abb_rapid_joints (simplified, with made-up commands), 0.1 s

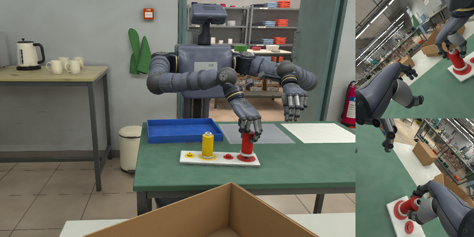R joints 82 11 -72 66 59 -67 29, 683 30 95, 0 3 -100, 90 44 2, 31, tips 15 22 124, 23 68 126, 6 69 125, -10 43 56, -22 42 51. L joints 71 51 -61 107 44 -64 45, 639 199 147, 34 -6 -94, -92 18 -34, 52, tips 15 -13 124, 24 -80 126, 6 -80 125, -10 -41 65, -22 -39 59. Torso joints 573. Base. Camera 1583 -347 465, -94 13 -31, 13 99 1
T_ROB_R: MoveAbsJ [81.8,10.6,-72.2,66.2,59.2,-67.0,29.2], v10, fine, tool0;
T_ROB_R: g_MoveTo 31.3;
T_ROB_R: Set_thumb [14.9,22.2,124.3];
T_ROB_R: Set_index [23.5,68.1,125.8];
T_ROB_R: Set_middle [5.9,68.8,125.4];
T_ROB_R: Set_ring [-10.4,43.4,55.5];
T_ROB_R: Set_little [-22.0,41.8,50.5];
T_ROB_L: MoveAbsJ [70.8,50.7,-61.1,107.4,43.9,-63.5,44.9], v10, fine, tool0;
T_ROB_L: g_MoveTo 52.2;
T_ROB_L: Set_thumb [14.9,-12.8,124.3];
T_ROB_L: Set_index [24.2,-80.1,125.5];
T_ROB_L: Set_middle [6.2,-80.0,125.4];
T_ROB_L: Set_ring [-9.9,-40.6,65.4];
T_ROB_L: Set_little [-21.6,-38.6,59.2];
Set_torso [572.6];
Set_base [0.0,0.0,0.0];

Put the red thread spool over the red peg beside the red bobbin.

T_ROB_R: MoveAbsJ [81.0,10.8,-73.9,66.3,59.0,-65.1,29.9], v150, fine, tool0;
T_ROB_R: g_MoveTo 16.8;
T_ROB_R: Set_thumb [15.9,33.3,122.1];
T_ROB_R: Set_index [22.6,61.3,124.3];
T_ROB_R: Set_middle [5.6,63.2,123.0];
T_ROB_R: Set_ring [-10.7,43.7,55.4];
T_ROB_R: Set_little [-21.6,41.8,50.4];
T_ROB_L: MoveAbsJ [70.9,50.7,-61.0,107.4,44.0,-63.6,44.8], v10, fine, tool0;
T_ROB_L: g_MoveTo 52.1;
T_ROB_L: Set_thumb [15.0,-12.9,124.3];
T_ROB_L: Set_index [24.1,-80.3,125.5];
T_ROB_L: Set_middle [6.1,-79.7,125.3];
T_ROB_L: Set_ring [-9.9,-40.7,65.0];
T_ROB_L: Set_little [-21.3,-38.6,59.2];
